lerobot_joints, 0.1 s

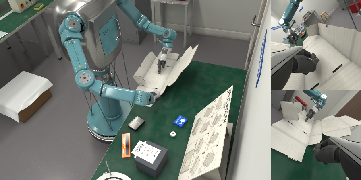R joints 52 44 -58 65 109 -61 -77, 518 -257 834, 2 14 -99, 26 96 14, 0, tips 34 79 92, 21 104 125, 5 40 64. L joints 29 19 -30 87 64 -77 -63, 438 88 809, 2 -9 -100, -3 100 -9, 0, tips 33 -79 92, 20 -103 125, 5 -40 64. Torso joints 337. Base. Camera 906 -1127 1880, -36 62 -69, 91 41 -10
{"right_j1.pos": 52.4, "right_j2.pos": 44.1, "right_j3.pos": -57.6, "right_j4.pos": 64.6, "right_j5.pos": 108.9, "right_j6.pos": -60.6, "right_j7.pos": -77.4, "right_grip.pos": 0, "right_thumb_x.pos": 33.7, "right_thumb_y.pos": 79.4, "right_thumb_z.pos": 92.0, "right_index_x.pos": 21.2, "right_index_y.pos": 104.5, "right_index_z.pos": 124.6, "right_middle_x.pos": 5.4, "right_middle_y.pos": 40.4, "right_middle_z.pos": 63.8, "left_j1.pos": 28.8, "left_j2.pos": 18.8, "left_j3.pos": -29.7, "left_j4.pos": 86.9, "left_j5.pos": 63.7, "left_j6.pos": -77.3, "left_j7.pos": -63.2, "left_grip.pos": 0, "left_thumb_x.pos": 33.4, "left_thumb_y.pos": -79.1, "left_thumb_z.pos": 91.7, "left_index_x.pos": 20.3, "left_index_y.pos": -102.5, "left_index_z.pos": 125.3, "left_middle_x.pos": 5.3, "left_middle_y.pos": -40.1, "left_middle_z.pos": 63.8, "t1.pos": 337.0, "forward.pos": 0.0, "left.pos": 0.0, "turn_left.pos": 0.0}

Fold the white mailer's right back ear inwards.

{"right_j1.pos": 55.4, "right_j2.pos": 39.6, "right_j3.pos": -61.4, "right_j4.pos": 63.0, "right_j5.pos": 107.1, "right_j6.pos": -58.4, "right_j7.pos": -76.3, "right_grip.pos": 0, "right_thumb_x.pos": 33.7, "right_thumb_y.pos": 79.0, "right_thumb_z.pos": 91.4, "right_index_x.pos": 21.2, "right_index_y.pos": 106.2, "right_index_z.pos": 124.4, "right_middle_x.pos": 5.4, "right_middle_y.pos": 40.4, "right_middle_z.pos": 63.5, "left_j1.pos": 29.0, "left_j2.pos": 18.4, "left_j3.pos": -31.0, "left_j4.pos": 86.1, "left_j5.pos": 61.8, "left_j6.pos": -77.5, "left_j7.pos": -62.5, "left_grip.pos": 0, "left_thumb_x.pos": 33.4, "left_thumb_y.pos": -79.3, "left_thumb_z.pos": 90.7, "left_index_x.pos": 22.6, "left_index_y.pos": -101.3, "left_index_z.pos": 126.0, "left_middle_x.pos": 5.3, "left_middle_y.pos": -40.1, "left_middle_z.pos": 63.7, "t1.pos": 337.3, "forward.pos": 0.0, "left.pos": 0.1, "turn_left.pos": 0.0}
